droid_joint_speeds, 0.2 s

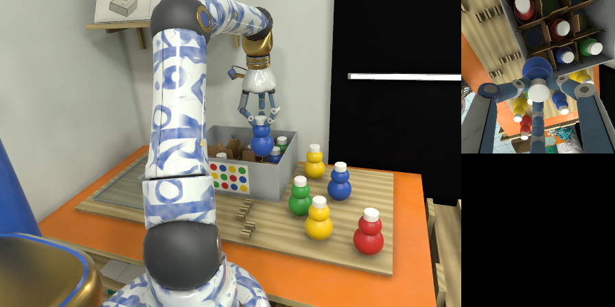R joints -24 30 -27 76 16 74 44, 585 63 260, 6 4 -100, 67 -74 1, 26, tips 0 -20 146, 19 11 146, -18 10 146. Torso joints 578. Base. Camera -252 -242 617, 80 39 -45, 39 -92 -9

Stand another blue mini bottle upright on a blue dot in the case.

[-0.22, 0.26, 0.03, -0.41, 0.06, 0.14, 0.34, 0.92, 0.000, 0.000, 0.000, 0.000, 0.000, 0.000, 0.000, 0.000, 0.000, 0.001, 0.000, 0.000, 0.00]
